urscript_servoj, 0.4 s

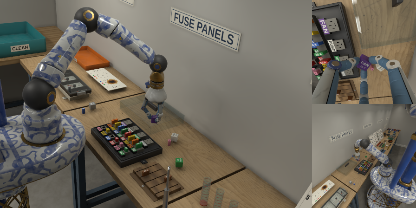R joints -31 47 -54 101 46 56 -2, 531 -56 107, 1 0 -100, 78 -63 1, 26, tips 0 -19 145, 19 11 145, -19 11 146. Torso joints 541. Base. Camera -242 -1103 874, 52 71 -48, 82 -56 7
servoj([-0.5476, 0.8171, -0.9434, 1.7672, 0.7941, 0.9768, -0.0370])
rq_move(209)
set_thumb([0.000, -0.019, 0.145])
set_index([0.019, 0.011, 0.145])
set_middle([-0.019, 0.011, 0.146])
set_torso([0.541])
set_base([0.000, 0.000, 0.0000])

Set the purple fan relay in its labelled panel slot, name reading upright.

servoj([-0.8189, 0.8004, -1.0788, 1.9507, 0.8853, 0.9627, 0.5076])
rq_move(235)
set_thumb([0.000, -0.003, 0.137])
set_index([-0.002, -0.002, 0.133])
set_middle([0.004, -0.001, 0.133])
